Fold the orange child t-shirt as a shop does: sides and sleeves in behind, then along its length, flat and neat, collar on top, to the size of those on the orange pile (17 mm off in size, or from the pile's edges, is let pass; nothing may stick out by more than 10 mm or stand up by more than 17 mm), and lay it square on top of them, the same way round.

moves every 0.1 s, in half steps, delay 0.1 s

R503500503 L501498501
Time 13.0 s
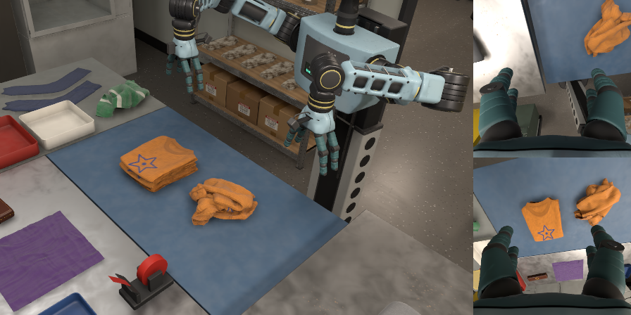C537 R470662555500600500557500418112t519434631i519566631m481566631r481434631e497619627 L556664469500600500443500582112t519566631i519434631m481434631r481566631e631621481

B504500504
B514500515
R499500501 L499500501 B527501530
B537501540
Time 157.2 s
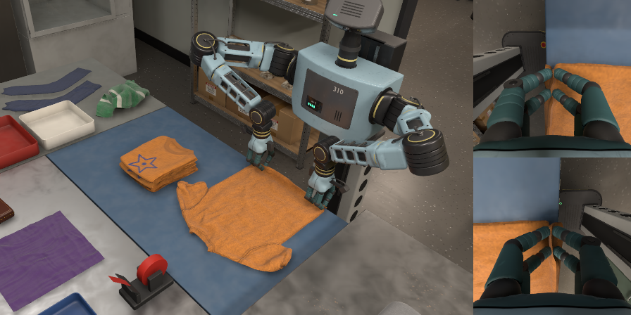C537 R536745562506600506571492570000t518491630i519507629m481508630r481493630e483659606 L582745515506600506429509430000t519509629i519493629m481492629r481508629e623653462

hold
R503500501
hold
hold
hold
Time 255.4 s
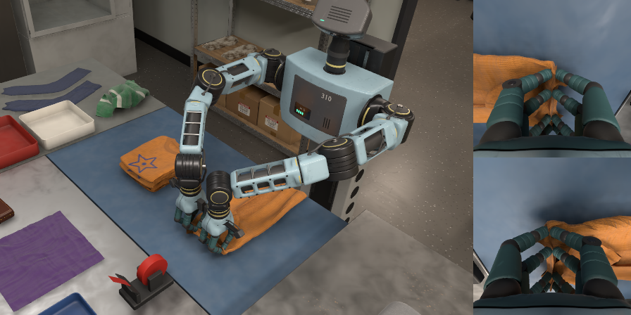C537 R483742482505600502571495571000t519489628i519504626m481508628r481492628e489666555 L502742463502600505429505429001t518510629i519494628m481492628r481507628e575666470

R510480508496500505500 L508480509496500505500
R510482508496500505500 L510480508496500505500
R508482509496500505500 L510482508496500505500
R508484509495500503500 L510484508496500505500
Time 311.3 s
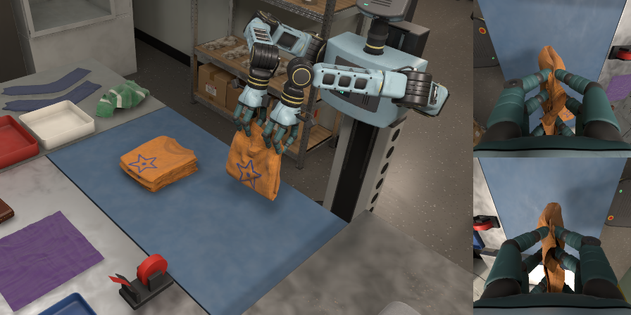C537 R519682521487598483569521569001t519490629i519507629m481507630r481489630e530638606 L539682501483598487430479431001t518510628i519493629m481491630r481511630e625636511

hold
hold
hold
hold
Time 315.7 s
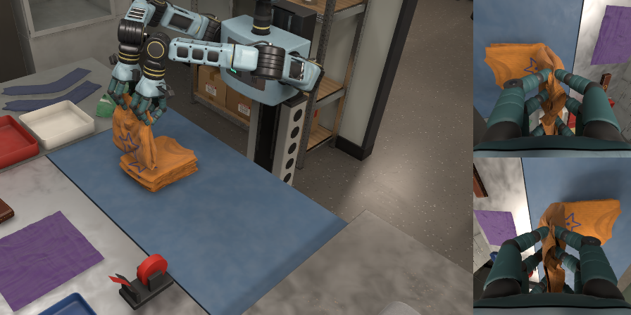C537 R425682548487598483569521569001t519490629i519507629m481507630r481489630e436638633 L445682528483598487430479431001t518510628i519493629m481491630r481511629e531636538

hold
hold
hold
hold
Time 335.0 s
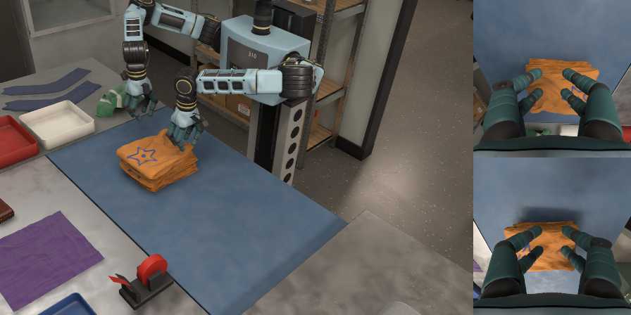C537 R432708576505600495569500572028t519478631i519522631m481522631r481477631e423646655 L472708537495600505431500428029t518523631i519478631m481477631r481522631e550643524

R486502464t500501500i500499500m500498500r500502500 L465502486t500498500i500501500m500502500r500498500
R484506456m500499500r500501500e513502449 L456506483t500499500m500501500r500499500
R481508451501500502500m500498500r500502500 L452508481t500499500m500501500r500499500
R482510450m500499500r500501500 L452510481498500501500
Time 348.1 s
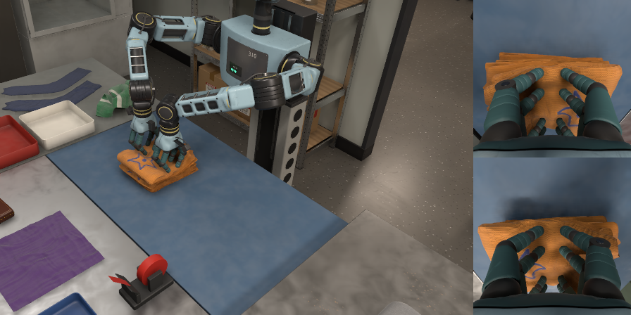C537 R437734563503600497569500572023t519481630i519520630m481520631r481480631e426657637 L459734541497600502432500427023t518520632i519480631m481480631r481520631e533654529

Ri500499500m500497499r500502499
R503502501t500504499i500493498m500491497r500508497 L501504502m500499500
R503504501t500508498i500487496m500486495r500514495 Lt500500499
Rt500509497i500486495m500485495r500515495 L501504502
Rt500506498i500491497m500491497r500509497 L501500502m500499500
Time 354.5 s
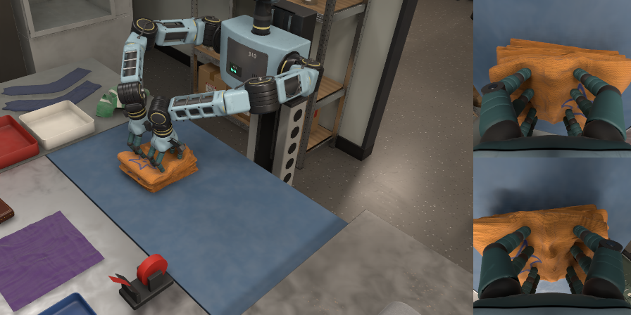C537 R439732561520598506568482571062t519461631i519539631m481539632r481461631e428660633 L457732545504598520435518427061t518539631i519461631m481462631r481539631e529659531

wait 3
Rt500501500
Rr500500501 Lr500501501
hold
hold
Rt499500499
hold
hold
Lr500500499
hold
R501502502502500499500 L501502502502500499500
R501504502503500498500t501497501i500502500m500503500r500498500 L501504502505500497500t501502501i500497500m500497501r500503500
R504504502t501496501r500497500 L504504502503500498500t501503500r500503500
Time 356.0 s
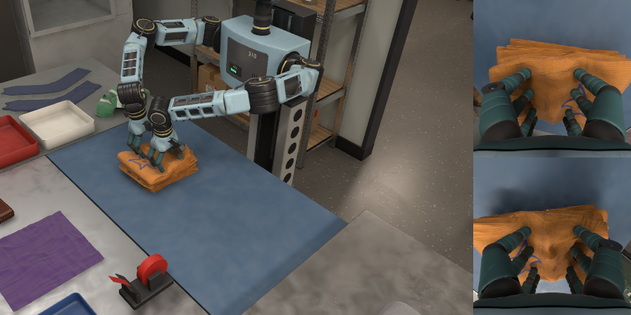C537 R439733562520598506568481571061t518462630i519539631m481539632r481461631e428660633 L457733545504598520435518427062t518539631i519461631m481462631r481539631e529659531

R505504504500498500500t501494501i500504500m500504500r500495500 L505504504500502500500t501505500i500496500m500495500r500505500
R506502506498498501500t500495500r500495500 L508502505t500505500r500505500
R505500508497498502500t500493499i500506499m500505499r500493499 L509502506497504502500t500507500i500495500m500495500r500507500
R505500508497498502500t500494499i500506499r500494499 L509500506498502504500i500495500r500507500
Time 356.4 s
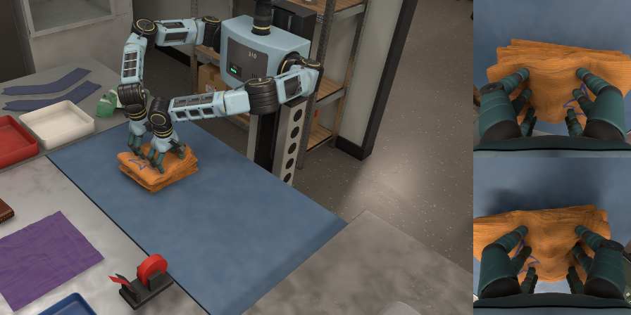C537 R440733562520598506567481572069t519456631i519542631m481542632r481457631e428661633 L457733545505598521434519427069t519543631i519458631m481458631r481543631e529660531

R507502507497498502500t500493499i500508499m500505499r500492499 L506500506498502504500t499507499i500492500m500495500r500508499
R507502507497498502500t500494500i500507500m500504500 L506500506498502504500t499506499
R506502506t500493500i500509500m500505500r500493500 L506502506497502502500t499507499i500491499m500495500r500507499
R504500507498500504500i500508500r500494500 L509502506497502502500t500506500i500492499m500496500r500506500
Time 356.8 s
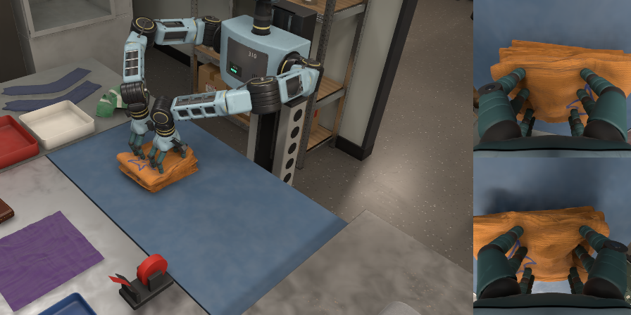C537 R440733563519598505567484573083t519449631i519548631m481547631r481450630e427660635 L458733546503598519433516428081t518550631i519452631m481453631r481550630e530659530

R504500507498498504500t500494500i500509499m500505500r500493500 L509502506497502502500t500507500i500491499m500494500r500507500
R507500507 L509502506i500493499
R507502507498498501500 L508500505498502501500
R505502504498500501500i500501500m500498500r500500501 L505500504i500499500m500501500r500500501
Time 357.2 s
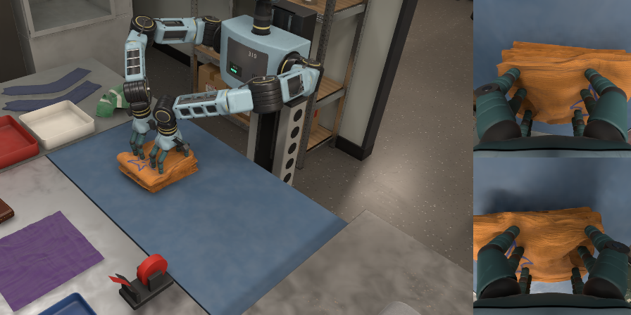C537 R441733564517599503566486574096t519444631i519556630m481551631r481444631e426659636 L460733547502599517432514428096t518556631i519444630m481448631r481556631e532658529

Rt500507501i500489502m500489501r500511502 Lt500492501i500513502m500511501r500487502
R501500502t500515501i500476502m500479500r500523501 Lt500483502i500526502m500524500r500474502
Rt500522501i500466500m500469498r500534499 Lt500475501i500537499m500534497r500463499
Ri500474498m500477497r500525498 Lt500482499i500528497m500525496r500472497
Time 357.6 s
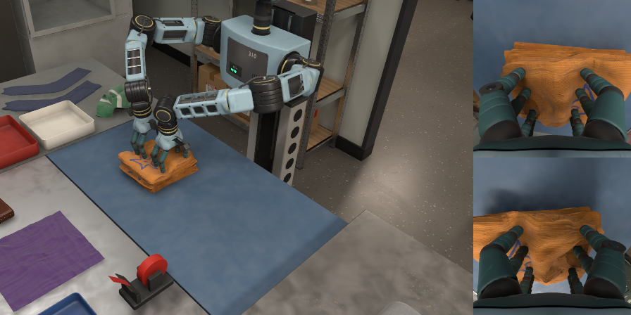C537 R441733564516599503566487574075t519453632i519544632m481539632r481456632e426659636 L460733547502599517431513429072t518546632i519458632m481461632r481543633e532657529

Rt500513498i500485497 Lt500486497i500516496r500483496
Rt500513498i500490497m500491498r500510497 Lt500486497i500511497m500510497r500488496
Ri500495498r500506498 Lt500490498i500506498m500506499r500494498
Ri500497500m500496500r500504499 Lt500493500i500503500m500503501r500497500
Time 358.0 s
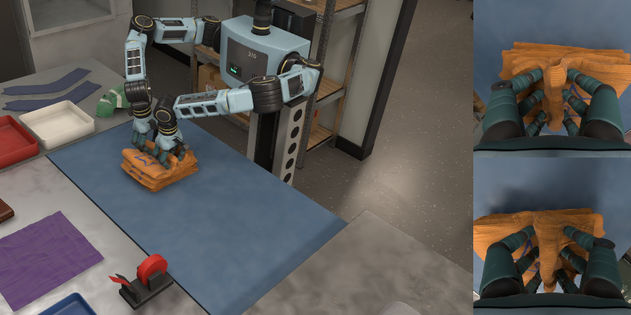C537 R441733564516599503566487574036t519471631i519523630m481520629r481476630e426659637 L460733547502599517431514429030t518526630i519481629m481482628r481521629e532657529

Rt500505499i500498500r500503500 Lm500502501r500498500
Rt500503500i500499501m500499501r500501501 Li500500501m500500501r500499501
hold
Ri500500501m500500501r500500501 Li500500501m500500501r500500501
Li500499501m500500501
Rt500499501i500502501m500502501r500498501 Lt500501501i500497501m500498501r500502501
Rt500489502i500513502m500514502r500487502 Lt500512503i500486503m500486503r500513503
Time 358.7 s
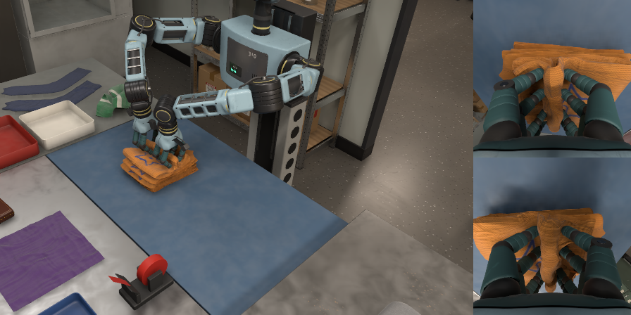C537 R441733564517599503566487574030t519476630i519522630m481519630r481478631e426659637 L460733547502599517431514429025t518522630i519481630m481482630r481520631e532657529

Rt500475502i500528502m500530502r500472502 Lt500527502i500470502m500469502r500529502
Rt500470500i500533500m500536500r500467500 Lt500532500i500465500m500463500r500534500
Rt500473498i500526499r500470498 Lt500528497i500469498r500531497
Rt500480496i500518497r500477496 Lt500521496i500477496m500480497r500524495
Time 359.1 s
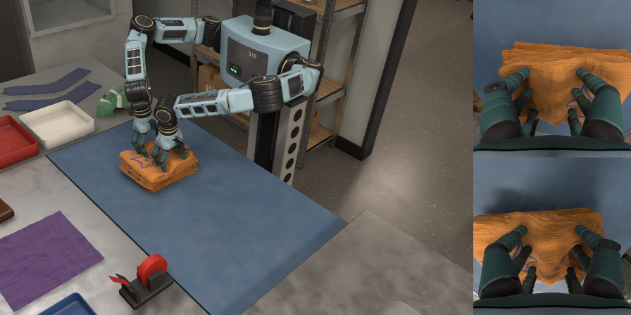C537 R441733564516599503566487574080t519451633i519547633m481547633r481453633e426659637 L460733547502599517431514429079t518549633i519454633m481454633r481546633e532657529

Rt500487497i500511498r500484496 Lt500514496i500484496m500491498r500518495
Rt499492497i500508498m500504499r500489496 Li500489496m500497499
Rt499497499i500501500m500501500r500494498 Li500494498
Rt500509502i500489502m500492501r500511503 Lt500495502i500506502m500505501r500494502
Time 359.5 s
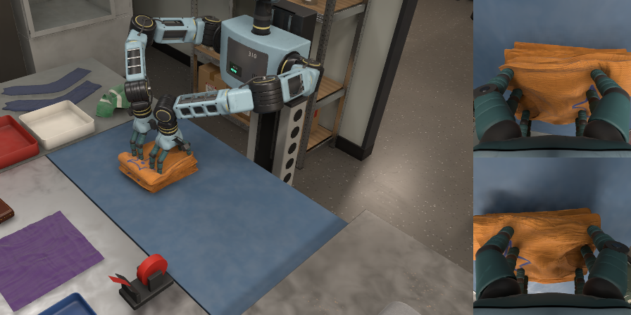C537 R441733564516599503566487574109t518436629i519560630m481557631r481435629e426659637 L460733547502599517431514429112t518565629i519435629m481442631r481566628e532657529

Rt500518504i500477503m500481502r500524505 Lt500487504i500517505m500512502r500482505
Rt500522504i500470502m500473501r500533504 Lt500482504i500526505m500519502r500473505
Rt500515502i500480500m500481500r500523502 Lt500485503i500522504m500518502r500477504
Rt500507500i500492499m500492499r500510500 Lt500492501i500512501m500509501r500487501
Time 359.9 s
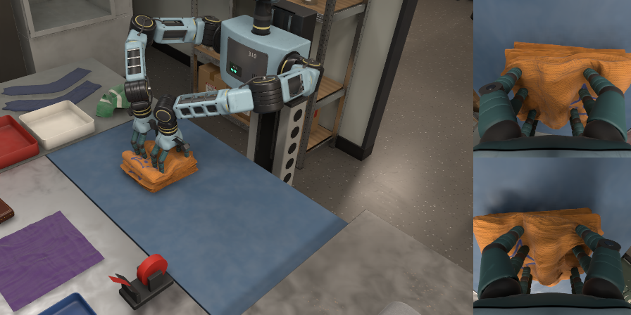C537 R441733564516599503566487574069t518453633i519539633m481538633r481457634e426659637 L460733547502599517431513429085t518552632i519451633m481454633r481549633e532657529

Rt500506498i500497498m500497498r500505498 Lt500496499i500504499m500502499r500496499
Rt500507498i500498498m500498498r500504497 Li500500499r500500499
Rr500503498 Li500498499m500498499r500502499
Rt500506499i500497499m500497499r500503498 Lt500498500i500500499m500499499r500500499
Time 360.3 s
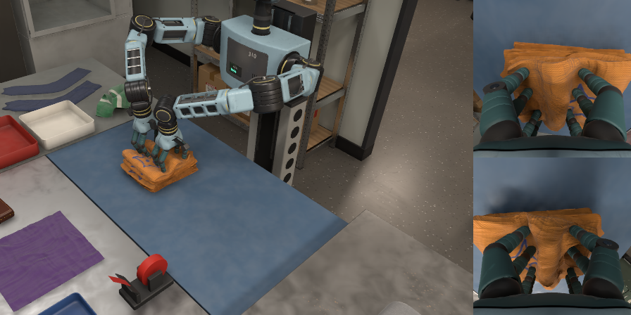C537 R441733564516599503566487574056t518461631i519533631m481532631r481465632e426659637 L460733547502599517431513429073t518546632i519458633m481459632r481543633e532657529

Rt500505499i500497499r500503499 Lt500498500
Rt500504500i500498500r500502500 Li500500499r500500499
Rt500503500
hold
Rt500502500
Lm500499500
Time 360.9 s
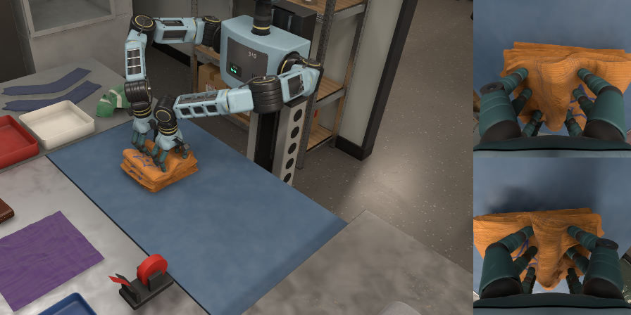C537 R441733564516599503566487574048t518467631i519530631m481530631r481467631e426659637 L460733547502599517431513429073t518545632i519456632m481458632r481543631e532657529

hold
Lr500501500
Li500499500
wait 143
Rt500500501i500501501m500501501r500499501 Lt500500499i500499500m500499500r500501500
Rt500490502i500511502m500511503r500489502 Lt500507501i500493501m500492501r500508501
Rt500478502i500527502m500527503r500475502 Lt500516501i500484501m500482501r500517501
Rt500471500i500533500m500533500r500469500 Lt500518500i500480499m500478499r500521499
Rt500475498i500527498m500527498r500472497 Lt500516498i500484498r500518498
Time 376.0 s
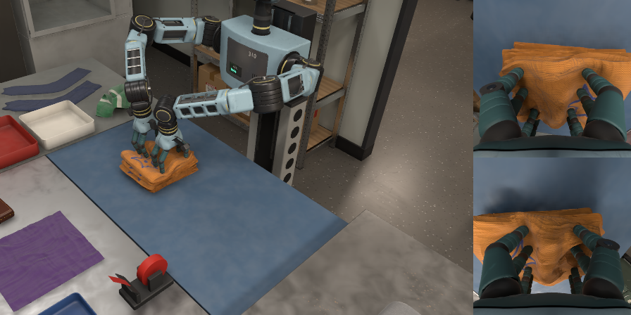C537 R441733564516599503566487574076t518453633i519545634m481545634r481454634e426659637 L460733547502599517431513429093t518556633i519446633m481447633r481554633e532657529

Rt500480495r500478494 Lt500511497i500488497r500513497
Rt500487495m500509497r500485494 Lt501508497r500509497
Rt501491496m500503498r500490495 Lt501505498i500498500r500506498
Rm500501499r500494497
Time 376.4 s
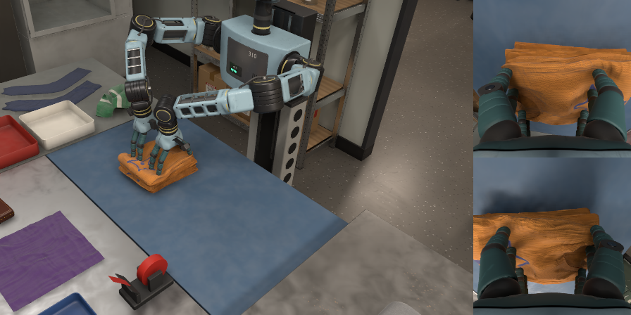C537 R441733564516599503566487574112t518429629i519565631m481566631r481429629e426659637 L460733547502599517431513429112t519568630i519433630m481435631r481569630e532657529

R501498502t501499500r500497499 Lt500502500r500501500
Rt500501501r500500501 L501498502t500500501r500499501
Rt500503502r500503502 Lt500499501i500501500r500498501
R503498501t500504502r500504502 L500496500r500497501
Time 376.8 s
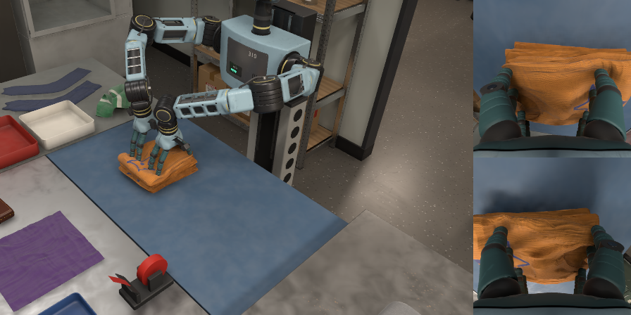C537 R441733564516599503566487574112t519427629i519566631m481566631r481426628e426659637 L460733547502599517431513429112t519570630i519433631m481435631r481571630e532657529

R503494501t500504502r500505502 L502494499t500498500r500496501
R503490501t500504501r500505502 L502492499
R501486502t499504501r500505502 L503486501t500498500
R501482502r500504501 L501482502
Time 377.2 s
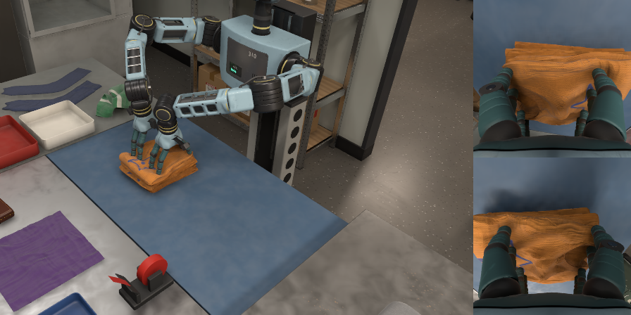C537 R441732564516599503566487574112t519432631i519566631m481566631r481431630e426658637 L460732547502599517431513429112t519567631i519434631m481434631r481567631e532657529

R501474502t499502500e503484498 L502474503
R503466501t500501500r500501500 L504468502
R503460501 L504460502
R503456501t500499500 L503454501
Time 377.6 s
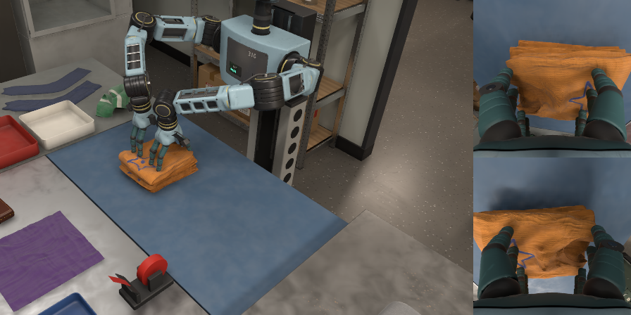C537 R441728564517599503566487574112t518435631i519566631m481566631r481434631e426656637 L460728547502599517431514429112t519566631i519434631m481434631r481566631e533655529

R501452502 L501452502
R501454502t500499500 L501454502
R501458502 L501458502
R503466501 L503466501
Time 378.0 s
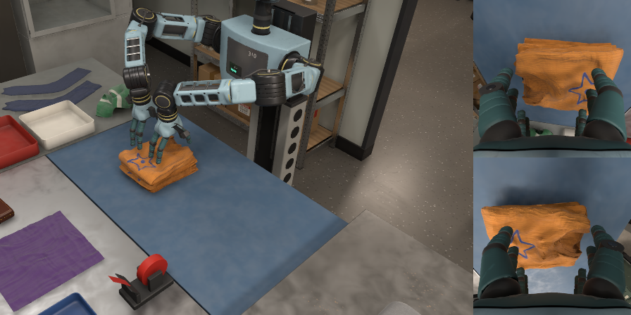C537 R441720564517599503566487574112t518434631i519566631m481566631r481434631e426653638 L460720547502599517431513429112t519566631i519434631m481434631r481566631e534652529

hold
R501490502
R501496502 L501496502
hold
